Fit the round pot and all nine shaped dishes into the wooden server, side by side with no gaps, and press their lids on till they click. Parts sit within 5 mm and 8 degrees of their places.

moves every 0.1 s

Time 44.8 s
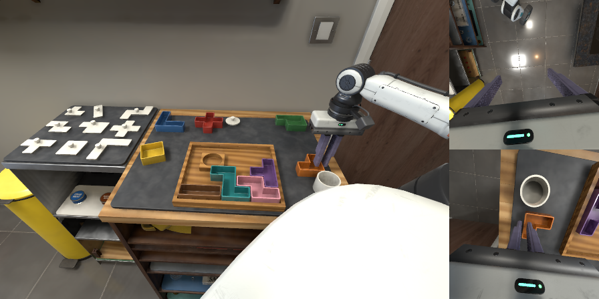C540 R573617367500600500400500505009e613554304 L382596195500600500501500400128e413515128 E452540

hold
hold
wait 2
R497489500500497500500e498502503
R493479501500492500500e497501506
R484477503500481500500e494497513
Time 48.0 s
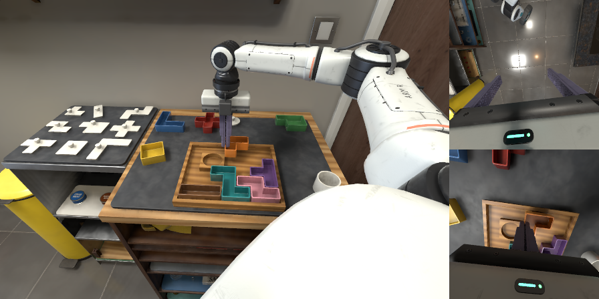C540 R499608381500600499600500494002e565538345 L382596195500600500501500400128e413515128 E452540

hold
hold
hold
R500503500e499496500
R500506500
R500507500
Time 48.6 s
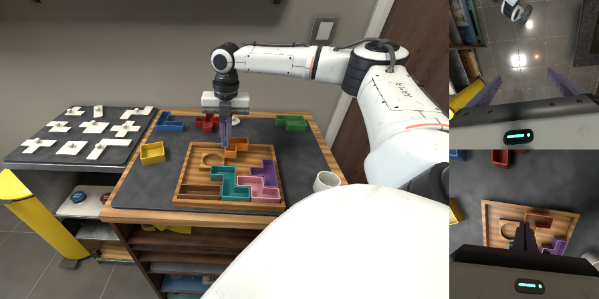C540 R499610381500600499600500494002e565537345 L382596195500600500501500400128e413515128 E452540

R500507499
R500508500
R500510500
R500508500
R500505500
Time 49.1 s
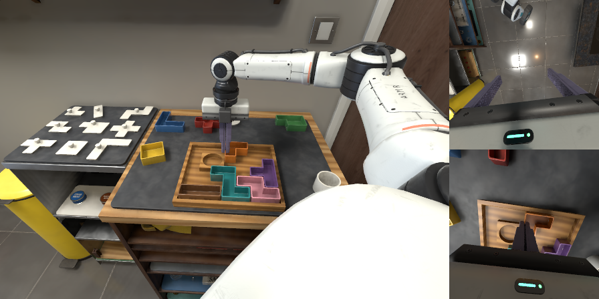C540 R499615381500600499600500494002e565539345 L382596195500600500501500400128e413515128 E452540

R500502500
hold
hold
R500500500500500500512
hold
hold
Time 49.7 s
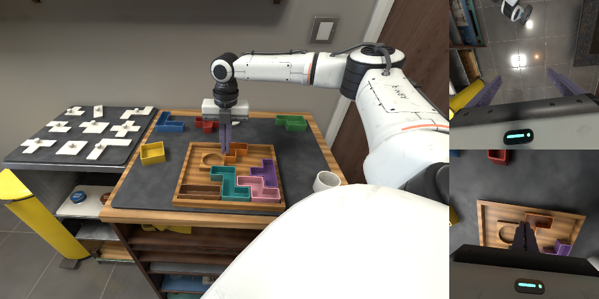C540 R499615381500600499600500494014e565539346 L382596195500600500501500400128e413515128 E452540

hold
hold
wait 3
R500489500500500500540
R503479499500500500540
R517478492500501500540
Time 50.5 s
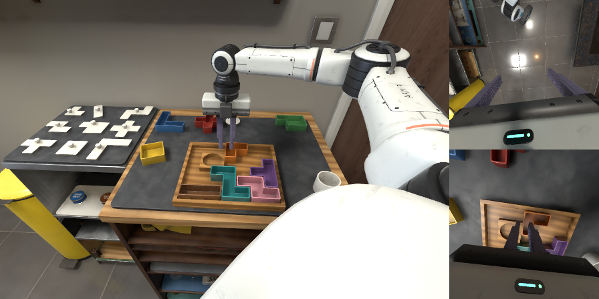C540 R501609380500600500600500494033e566538345 L382596195500600500501500400128e414515128 E452540

R532483484500502500540
R541489480500503500538
R543495478500503500500
R543498478499503500500
R543500478499504499500
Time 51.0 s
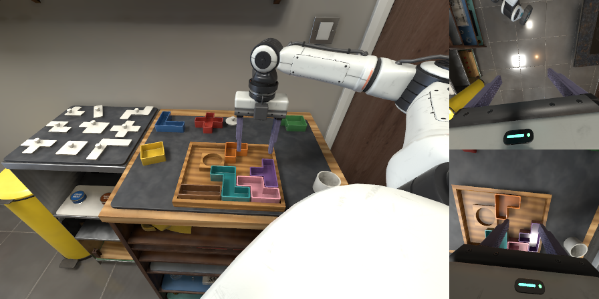C540 R526605368499600500599501487082e592543331 L382596195500600500501500400128e413515128 E452540

R543500478499504499500
R544500478499503500500e533515467
R544500479499503500500e531518465
R543501479499503499500e526517465
R543501478500503499500e525513461
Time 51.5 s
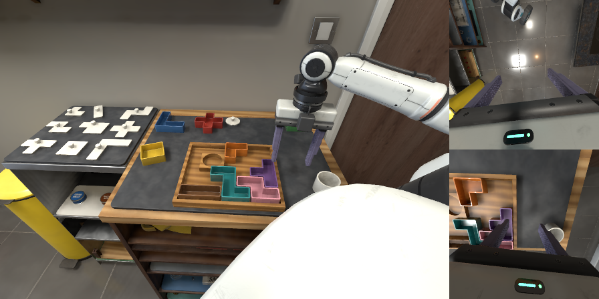C540 R550605356499600501598501481082e609552311 L382596195500600500501500400128e413515128 E452540

R543501478500503500500e524506457
R543500478499503499500e522494457
R540500480499503499500e519488457
R531500485e513490466
R520499490500501500500e507493477
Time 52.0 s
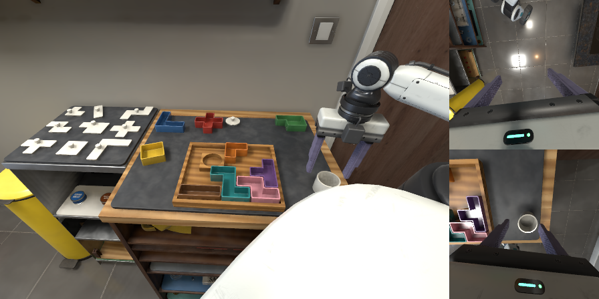C540 R568605347499600500597501478082e617549292 L382596195500600500501500400128e413515128 E452540

R509500495
hold
hold
hold
R501508500
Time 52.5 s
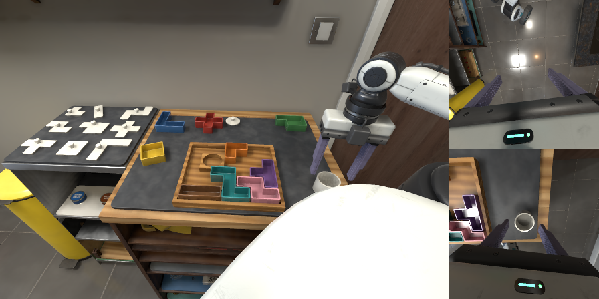C540 R569606346500600500597500477082e618549289 L382596195500600500501500400128e413515128 E452540

R501515501
R501516501
R500514500
R500510500
R500506500
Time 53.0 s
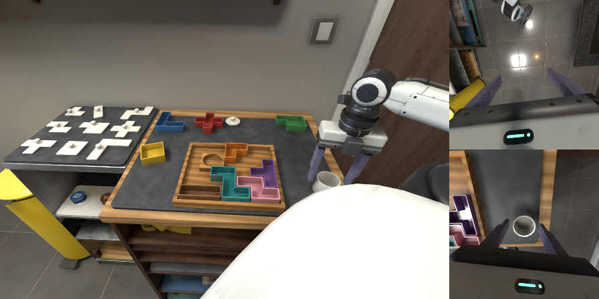C540 R570613346500600500597500477082e618548289 L382596195500600500501500400128e413515128 E452540

hold
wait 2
R500500500500500500460
R500500500500500500460
R500500500500500500460
R500500500500500500460
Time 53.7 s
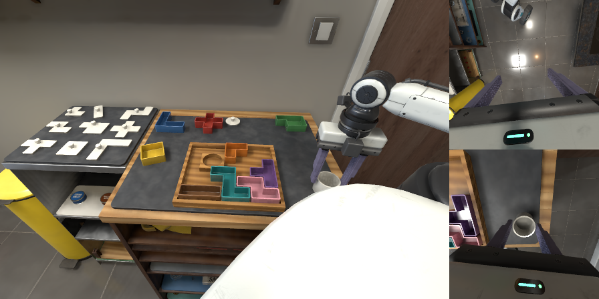C540 R570614346500600500597500477060e618548289 L382596195500600500501500400128e413515128 E452540

R500500500500500500460
R500500500500500500490
R500500500500500500490
R500500500500500500490
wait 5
R498489501
R493479502e497500510
R478475506499499500500e492500527
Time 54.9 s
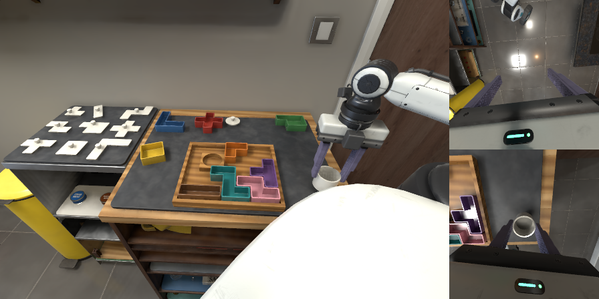C540 R567607347500600500597500477060e618547290 L382596195500600500501500400128e413515128 E452540

R463476512500498500500e487498540
R455483515500497499500e482495547
R452491515500497500500e477493548
R451496516500497501500e474494545
R451499516500497501500
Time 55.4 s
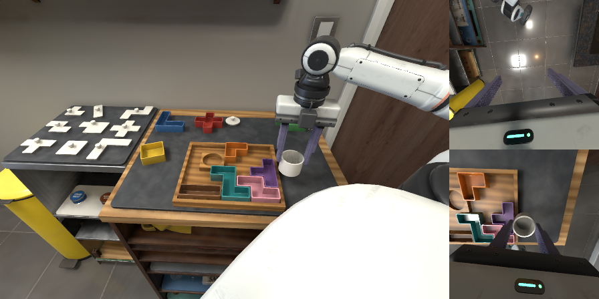C540 R539601356500600499599500483060e603544320 L382596195500600500501500400128e413515128 E452540

R450500516501497501500
R450500516501497500500
R451499516500496500500
R451500516500496501500
R451500516501497501500
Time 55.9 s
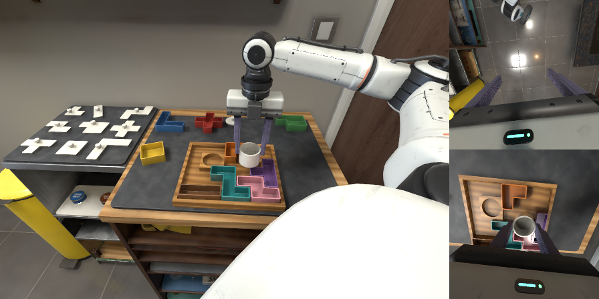C540 R514601364500600499599500489060e586542336 L382596195500600500501500400128e413515128 E452540

R451499516501497501500
R451499516501497501500e456494520 Le500500500
R454501515501497501500
R465501511
R478501507501499500500
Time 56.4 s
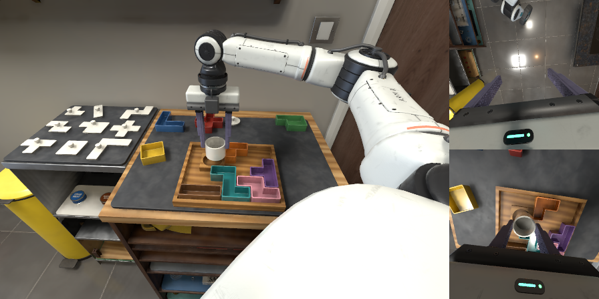C540 R491601371500600499600500493060e562540346 L382596195500600500501500400128e414515128 E452540

R490500504
hold
hold
hold
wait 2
R500503500
